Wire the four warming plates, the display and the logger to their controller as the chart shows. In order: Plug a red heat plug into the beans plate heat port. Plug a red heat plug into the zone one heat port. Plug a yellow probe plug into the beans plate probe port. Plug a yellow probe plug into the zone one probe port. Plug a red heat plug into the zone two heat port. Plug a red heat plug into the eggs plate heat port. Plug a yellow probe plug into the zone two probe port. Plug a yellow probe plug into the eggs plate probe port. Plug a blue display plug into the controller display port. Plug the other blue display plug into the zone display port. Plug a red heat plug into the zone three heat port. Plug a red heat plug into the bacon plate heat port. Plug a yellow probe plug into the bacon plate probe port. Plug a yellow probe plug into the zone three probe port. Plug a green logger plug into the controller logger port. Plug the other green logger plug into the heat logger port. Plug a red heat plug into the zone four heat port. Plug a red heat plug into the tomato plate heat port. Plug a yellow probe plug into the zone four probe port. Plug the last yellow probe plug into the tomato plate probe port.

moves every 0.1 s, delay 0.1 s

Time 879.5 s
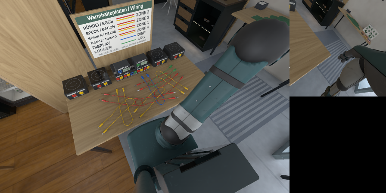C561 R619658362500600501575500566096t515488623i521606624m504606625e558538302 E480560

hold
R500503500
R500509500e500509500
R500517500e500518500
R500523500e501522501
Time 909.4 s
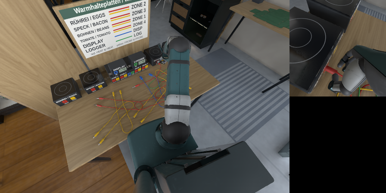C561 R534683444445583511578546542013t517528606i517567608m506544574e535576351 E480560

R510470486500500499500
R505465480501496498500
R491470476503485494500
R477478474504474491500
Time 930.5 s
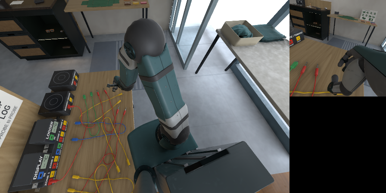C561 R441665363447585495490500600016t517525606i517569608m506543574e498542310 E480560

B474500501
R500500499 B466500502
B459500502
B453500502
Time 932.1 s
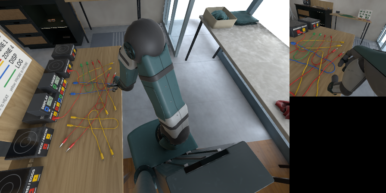C561 R441665363447585495490500600016t517525606i517569608m506543574e498542310 E480560

B445500500
B450500500
B456500500
B463500500
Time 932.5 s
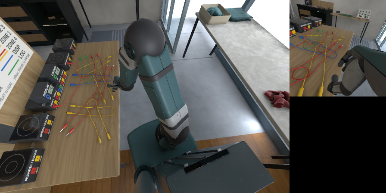C561 R441665363447585495490500600016t517525606i517569608m506543574e497542312 E480560

B470500500
B477500500
B485500500
B493500499
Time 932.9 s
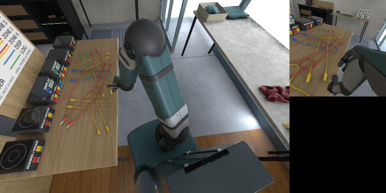C561 R440665363447585495490500600016t517525606i517569608m506543574e498542310 E480560

hold
hold
hold
hold
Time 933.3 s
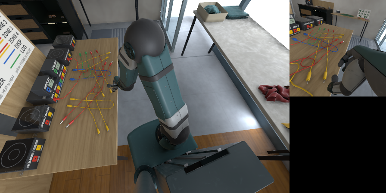C561 R441665363447585495490500600016t517525606i517569608m506543574e498542310 E480560

B500500500 E504500
E521501
E549501
E583502
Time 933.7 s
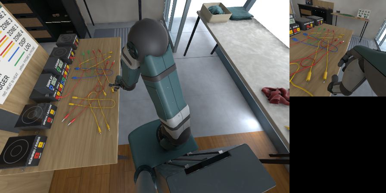C561 R451665367447585499498500600016t517525606i517569608m506543574e504542310 E485560

E612503
E633504
E641504
E636504
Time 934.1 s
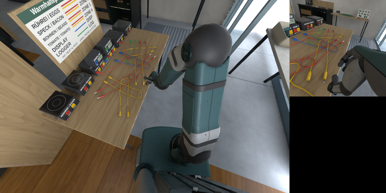C561 R515664374452585522542500591016t517525606i517569608m506543574e538542299 E511561

E617504
E588503
E552502
hold
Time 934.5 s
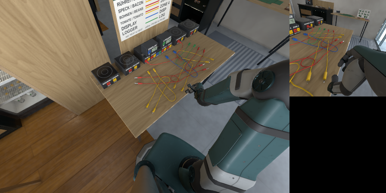C562 R580664349468585542580500560016t517525606i517569608m506543574e565541273 E539562

hold
hold
hold
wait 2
R495500509500498500500
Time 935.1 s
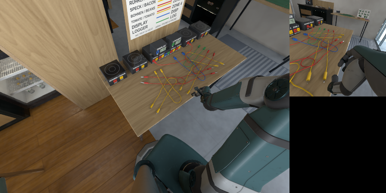C562 R586664345470585544583500556016t517525606i517569608m506543574e567541269 E542562

R490500519500496500500
R484500531500494500500
R479500540500493500500
R476499546500493500500
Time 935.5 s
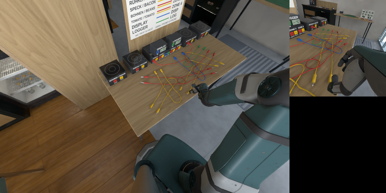C562 R582664353468585542580500560016t517525606i517569608m506543574e565543273 E542562

R474499548500493500500
R473499547501493500500
R473500547501493500500
R474500548500494500500
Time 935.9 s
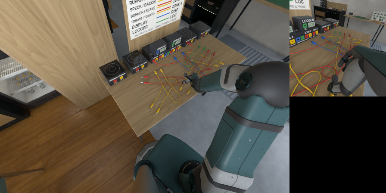C562 R570664376463585538572500569016t517525606i517569608m506543574e560551284 E542562

R474500548500494500500
R474500547501494500500
R474501547501495500500
R475506547501495500500
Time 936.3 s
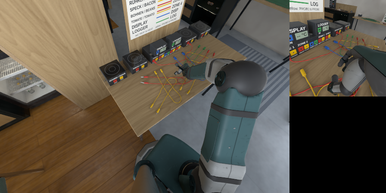C562 R559664396460585534565500576016t517525606i517569608m506543574e556561293 E542562

R476512546501496500500
R478520540501497500500
R482528533501497500500
R488534522
